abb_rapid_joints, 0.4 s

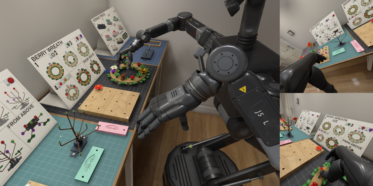R joints 119 75 -119 107 101 -25 24, 534 -280 104, 11 49 -86, 97 13 20, 23, tips 15 20 125, 15 73 126, 6 43 74, -10 40 66, -21 39 59. L joints 101 77 -50 122 87 -100 42, 401 337 272, 0 0 -100, -100 0 0, 96, tips 15 12 123, 21 -106 124, 4 -106 125, -13 -107 122, -28 -104 102. Torso joints 196. Base. Camera 480 663 633, -4 -80 -61, -100 4 2
T_ROB_R: MoveAbsJ [119.2,75.4,-119.0,107.3,101.4,-25.5,23.6], vmax, fine, tool0;
T_ROB_R: g_MoveTo 22.9;
T_ROB_R: Set_thumb [14.5,20.4,124.5];
T_ROB_R: Set_index [14.9,73.2,125.9];
T_ROB_R: Set_middle [6.4,43.3,73.8];
T_ROB_R: Set_ring [-9.6,40.1,65.7];
T_ROB_R: Set_little [-21.2,38.9,59.3];
T_ROB_L: MoveAbsJ [101.1,76.8,-49.7,122.2,87.4,-99.8,42.5], vmax, fine, tool0;
T_ROB_L: g_MoveTo 96.0;
T_ROB_L: Set_thumb [15.1,12.0,123.1];
T_ROB_L: Set_index [21.1,-105.7,124.2];
T_ROB_L: Set_middle [4.0,-106.2,125.3];
T_ROB_L: Set_ring [-12.5,-106.9,121.5];
T_ROB_L: Set_little [-28.1,-104.4,102.2];
Set_torso [196.4];
Set_base [0.0,0.0,0.0];

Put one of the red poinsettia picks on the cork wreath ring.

T_ROB_R: MoveAbsJ [118.0,70.9,-113.5,99.7,113.8,-38.9,0.4], vmax, fine, tool0;
T_ROB_R: g_MoveTo 29.3;
T_ROB_R: Set_thumb [14.6,16.1,123.9];
T_ROB_R: Set_index [14.7,77.2,125.3];
T_ROB_R: Set_middle [6.4,43.3,73.2];
T_ROB_R: Set_ring [-9.7,40.1,65.4];
T_ROB_R: Set_little [-21.4,39.0,59.9];
Set_base [-0.1,0.0,0.0];
